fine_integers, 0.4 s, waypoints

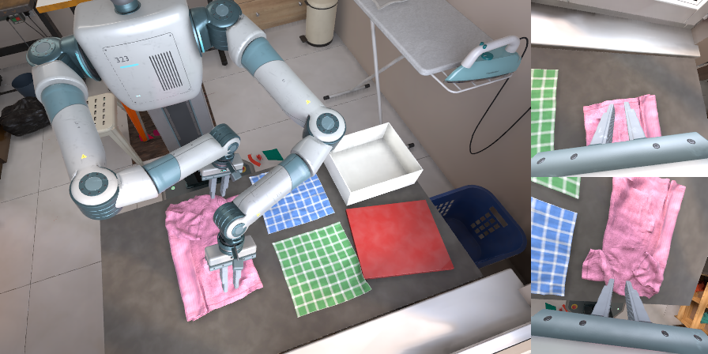R 383 81 124, 3 -27 -96, 11 -96 28, 25. L 690 55 113, 32 -23 -92, 10 -95 28, 22. Base. Camera 948 153 1048, -53 9 -85, 28 96 -7
38269,8080,12401,28577,1603,239,2540,69011,5512,11264,28352,2109,4487,2214,0,0,0

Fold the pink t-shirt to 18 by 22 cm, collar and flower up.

36622,13100,11902,30518,1595,53,3237,68644,10588,10827,30447,1782,3673,2514,1,3,0
